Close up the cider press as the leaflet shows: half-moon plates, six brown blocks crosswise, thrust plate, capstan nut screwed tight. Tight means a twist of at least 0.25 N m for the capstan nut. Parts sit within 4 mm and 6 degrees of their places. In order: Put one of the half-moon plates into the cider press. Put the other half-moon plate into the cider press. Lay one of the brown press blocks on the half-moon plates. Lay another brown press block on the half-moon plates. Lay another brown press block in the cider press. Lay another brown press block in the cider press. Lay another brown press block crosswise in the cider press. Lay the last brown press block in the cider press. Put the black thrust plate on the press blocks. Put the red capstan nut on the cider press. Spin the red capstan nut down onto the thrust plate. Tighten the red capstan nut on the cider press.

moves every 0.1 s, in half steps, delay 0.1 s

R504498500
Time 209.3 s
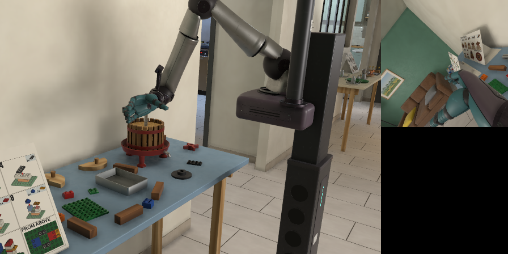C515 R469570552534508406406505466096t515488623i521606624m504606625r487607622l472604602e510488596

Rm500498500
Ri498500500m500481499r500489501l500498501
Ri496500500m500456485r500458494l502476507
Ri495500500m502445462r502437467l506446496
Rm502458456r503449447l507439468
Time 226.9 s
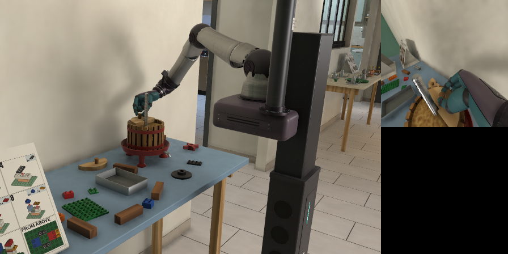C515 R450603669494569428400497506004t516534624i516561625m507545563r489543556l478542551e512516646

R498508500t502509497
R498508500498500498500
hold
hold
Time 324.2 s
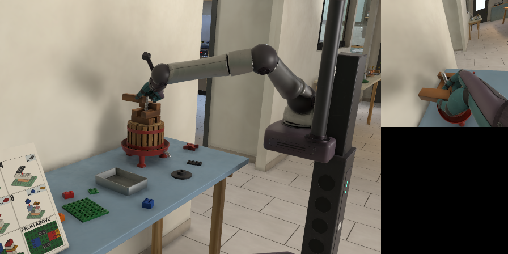C515 R454579643431561539552504585012t515529624i515567625m506545563r490543556l478542551e561530581

R530540549
R521526527
hold
hold
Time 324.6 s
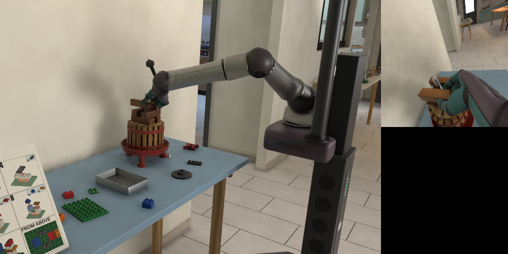C515 R459587653434561544558504581012t515529624i515567625m506545563r490543556l478542551e559532582

hold
hold
R502502502504500498500
R502506502508502496500
R502510502508502496500
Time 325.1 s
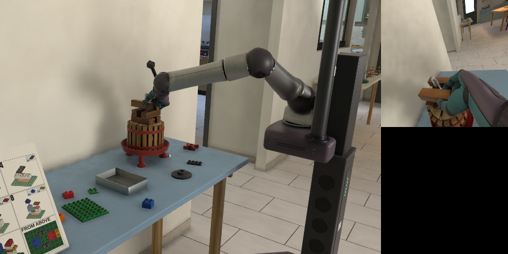C515 R460587653435561544558503581012t515529624i515567625m506545563r490543556l478542551e559532581

R502510502
R504510502
R504510502
hold
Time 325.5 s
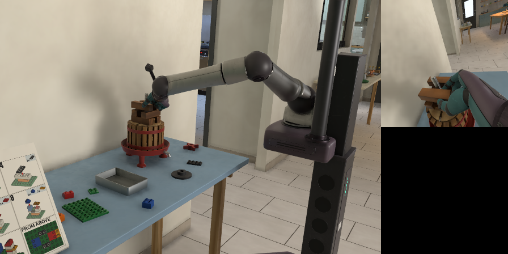C515 R459589653436561547559500581012t515529624i515567625m506545563r490543556l478542551e558535581

hold
hold
Rt502509498i501489497
R504500500502500502500t500503499i500496499
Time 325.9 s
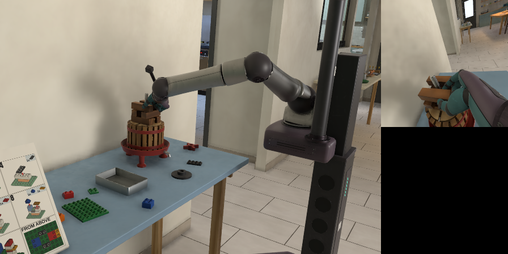C515 R460590653436561547559500581012t515529624i515567625m506545563r490543556l478542551e558536580

Rt500499500i500501500
R504500500502500504500t500497500i501504500
hold
Rt500498500i500502500
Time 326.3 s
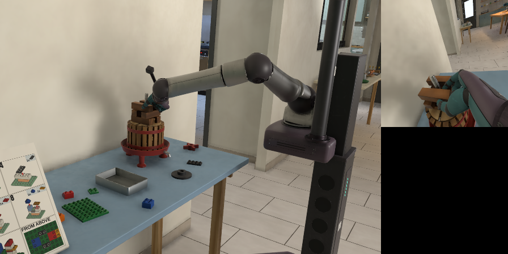C515 R460591653435560548559499581015t516527624i515568625m506545563r490543556l478542551e558536580

Rt500498500m500499503r500499502l500499501
Rm500500506r500498505l501498505
Rt500498500m500500506r500499504l500498503
Rm500500506r500498506l501498505
R506490498m500499505r500499505l501499504
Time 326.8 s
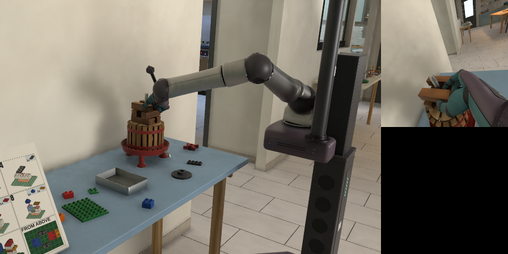C515 R460591653435559548559500581018t515524624i515571625m506544568r490542560l478540554e558537580

R510476494498498496500l501499504
R523462485496498496500t500492500i500507500m500500502r500500502
R537454476492496496500m500500502r500500502
R541466472486492493500l500500501
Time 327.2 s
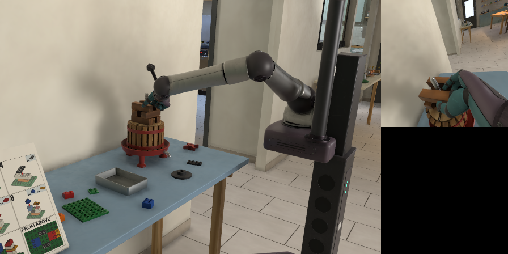C515 R461588652436560547559500581021t515522624i515572625m506543573r490541565l479539559e560534580

R529492475476484493500
R515518481468478490500
R505530484466474492500
R501532482464470494500
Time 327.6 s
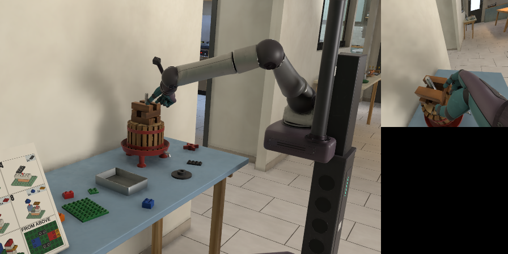C515 R466586647435568534552507585030t515516624i515578625m506543574r490541566l479539560e567523581

R501528476466468496500
R501524472466468498500
R502520466468468500500
R500516462470466505500
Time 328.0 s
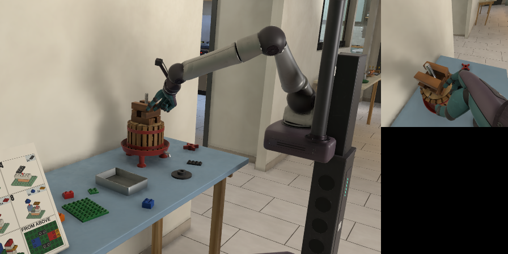C515 R465591643433574508537523590030t515516624i515578625m506543574r490541566l479539560e569513590

R502510458472464509500
R504504454473464513500
R506500450475464515500
R510498448479462517500
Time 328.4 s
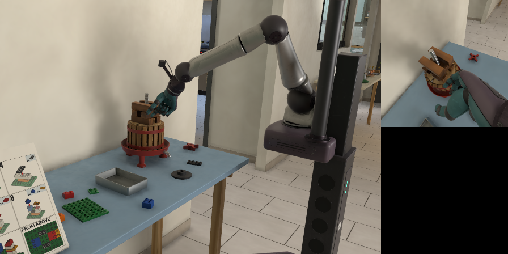C515 R465594636432571485520538590030t515516624i515578625m506543574r490541566l479539560e573504600

R514498449483462519500
R520500449489462523500
R528504451495462526500
R540516456505464526500
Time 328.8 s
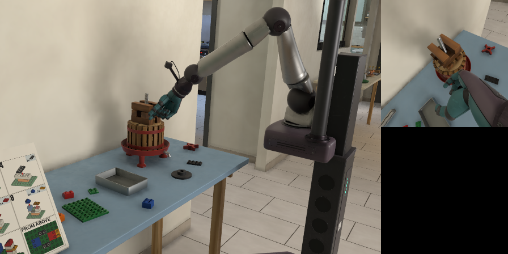C515 R467594625431560459492550586030t515516624i515578625m506543574r490541566l479539560e576498609

R552530464513468525500
R565546473523472521500
R577560488531476518500
R584570502537480512500e509552386
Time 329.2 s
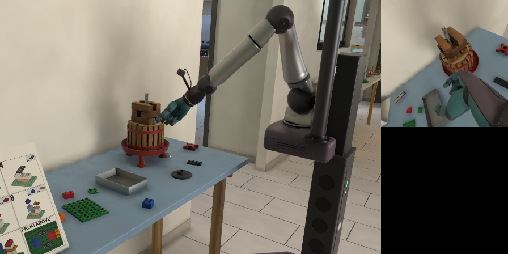C515 R474598617432553449468542585030t515516624i515578625m506543574r490541566l479539560e579497608

R587574516542486506500
R591574524544490500500
R591570530544492496500
R585574530542494494500
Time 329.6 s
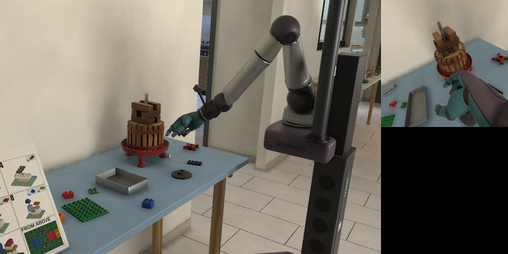C515 R489611619435561455458520589030t515516624i515578625m506543574r490541566l479539560e581507589

R573580530534496494500
R551586522526498495500e490608415
R529582513514498497500e477600439
R514566507
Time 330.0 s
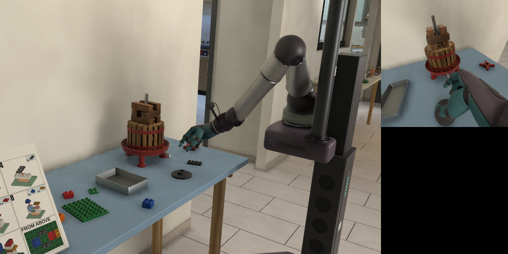C515 R502625624438572468456502590030t515516624i515578625m506543574r490541566l479539560e582522572

R506538504
hold
R502502500
hold
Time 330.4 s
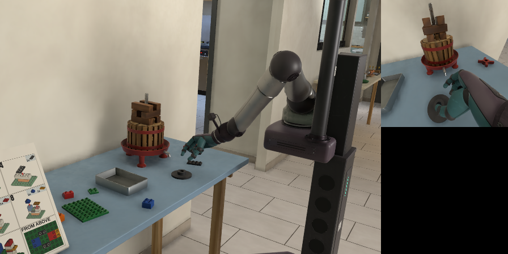C515 R503634625439573469455500589030t515516624i515578625m506543574r490541566l479539560e578532567

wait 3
R500498500
hold
hold
R500500502
hold
hold
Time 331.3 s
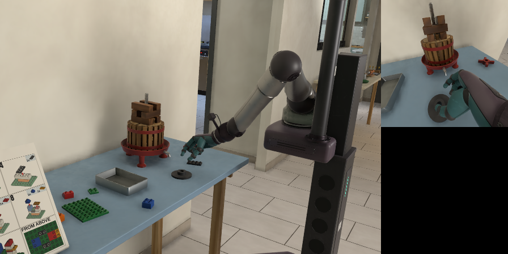C515 R503634625439573469455500589030t515516624i515578625m506543574r490541566l479539560e579532567

hold
R492526492
R483552483
R481570481
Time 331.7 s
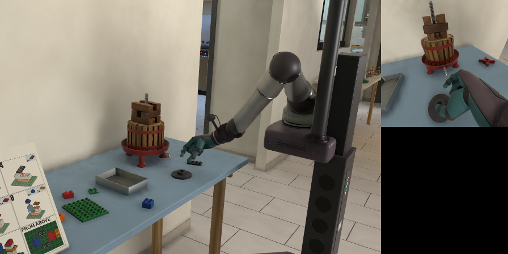C515 R502636624439573469455500589030t515516624i515578625m506543574r490541566l479539560e578533567

R487566487t500501500e487576475
R494554496t500506500i500495500m500500499r500500499l500500499e491564480
R498540500t500503500i500497500m500501500r500499500l501500500e495546484
R502524500t500507499i500493499m500500499r500500499l500500499e494526494
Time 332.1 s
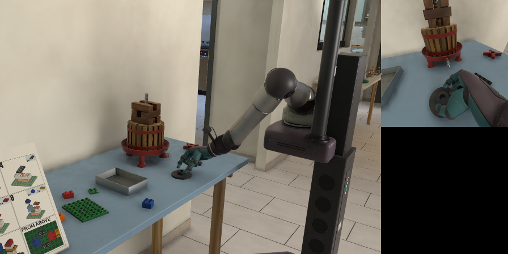C515 R500646622439573469455500589028t515517624i515577625m506543574r490541566l479539560e575545563

Rt499500500i500501500m500500501r500500501l500500501
Ri500501500
Rt499498501
Rt498497501i499503501
Rr500500499
Rt498504500i499496500
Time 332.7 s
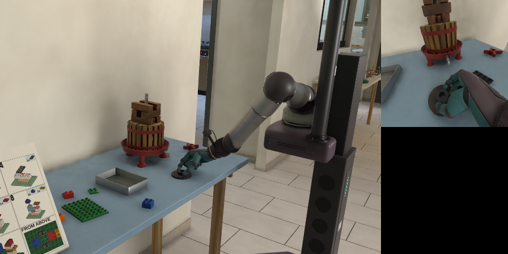C515 R500649622439573469455500589024t516520625i515574626m506543575r490540567l478539560e574548562

Rt499505500i500494500
hold
Rt499500500i500494500
Rt499502499i500498499
Rt499509498i500491498m500500498r500500499l501500499
Rt500518496i501484496m500500497r500500497l501500497
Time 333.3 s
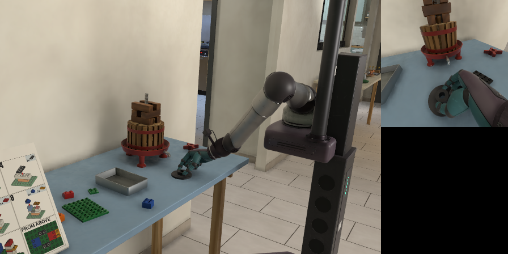C515 R500649622439573469455500589020t516521625i516570626m507543575r490540566l478539560e574548562

Rt500522494i502480494m500500497
Rt501521495m500500497r500500497l501500497
R502500502i503480494m500500497r500500497l501500497
R502496502m500500497
R502492502m500500497r500500497l500500498
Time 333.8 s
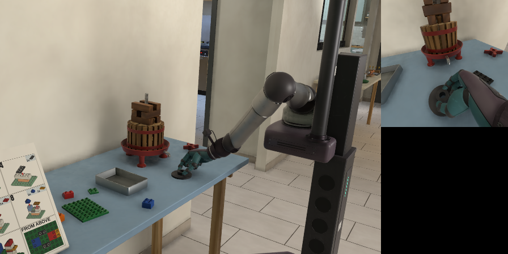C515 R500649621439573469455500589017t516523624i515568625m507544570r490540562l479539556e574549562

R502480502t500517496i502483495m500500497r500500497l500500498
R502464502t501515496i502485496m500500497l500500498
R502446502t502518496i502483496m500500497r500501498l500501498
R502432500t503520495i503481494m500500497r500501498
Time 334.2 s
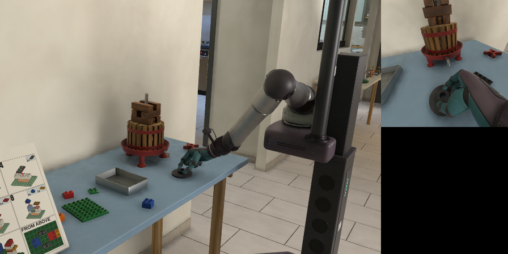C515 R500646622439573469455500589017t514523624i515568625m507544567r490540559l479539553e575546563

R502438502i503480494l500501499
R502460502m500501498r499501499l500501499
Re512492499
hold
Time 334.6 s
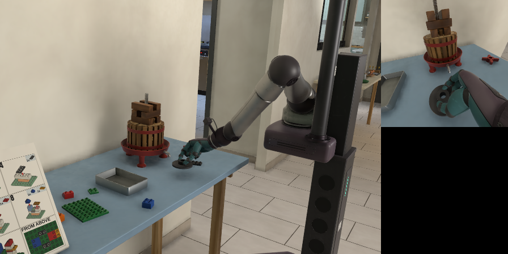C515 R500637622439573469455500589017t515524624i516568625m507544563r490541557l479540552e578535566

Rr500502499l500501499
hold
Re498498502
Rt504520495e487482515
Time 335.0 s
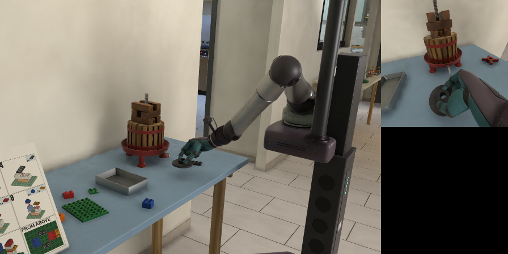C515 R500636622439573469455500589017t515524624i516568625m507545563r490543556l478541551e579536565

R502498500e474466533
Re466454548
Re461450556
Re461450562
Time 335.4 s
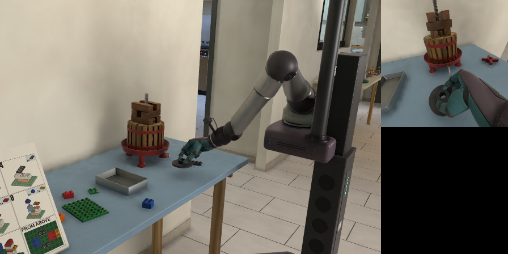C515 R500637622439573469455500589017t516524624i516568625m507545563r490543556l478542551e575531570

Re459452568
Re458456572
Re458458576
Re458462580
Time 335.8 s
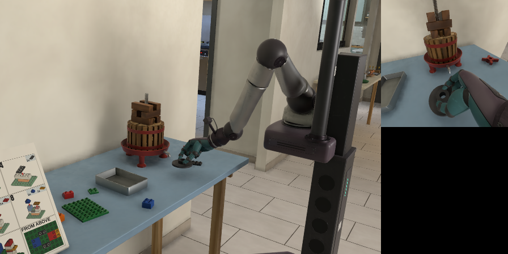C515 R500637622439573469455500589017t516524624i516568625m507545563r490543556l478542551e568523581

Re460466584
Re460470586
Re462476588
Re464480590
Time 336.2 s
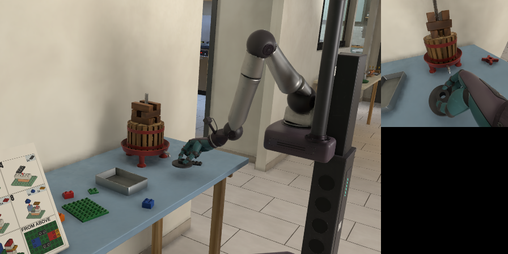C515 R500637622439573470455500589017t516524624i516568625m507545563r490543556l478542551e561517594

Re466486590
Re468490593
Re467496595
R500482502e484486585
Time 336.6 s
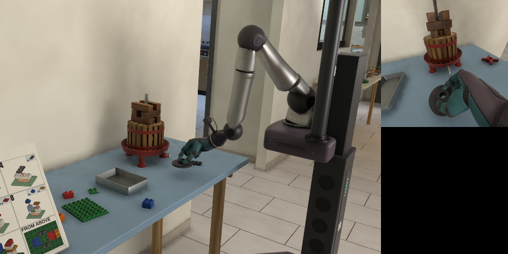C515 R499637622439573470455500589017t516524624i516568625m507545563r490543556l478542551e555514610

R496454508498502500500e519462563
R489420514
R485392519498504500500
R483376521
